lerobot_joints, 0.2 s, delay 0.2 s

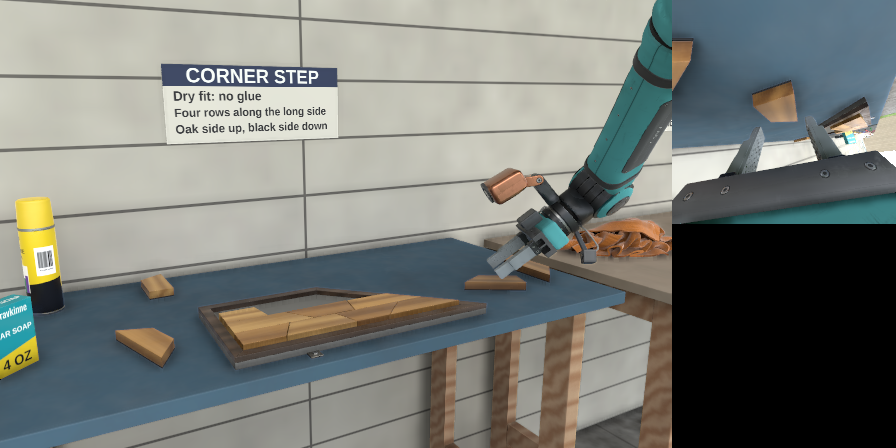R joints 17 4 125 55 70 -125, 615 13 40, 14 75 -64, -98 18 0, 58. Camera -312 429 325, 97 -12 -20, -12 -99 -1
{"j1.pos": 16.5, "j2.pos": 4.3, "j3.pos": 125.0, "j4.pos": 54.5, "j5.pos": 69.7, "j6.pos": -125.1, "grip.pos": 52}

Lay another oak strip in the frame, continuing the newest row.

{"j1.pos": 16.4, "j2.pos": 4.6, "j3.pos": 125.2, "j4.pos": 54.7, "j5.pos": 69.3, "j6.pos": -125.5, "grip.pos": 52}
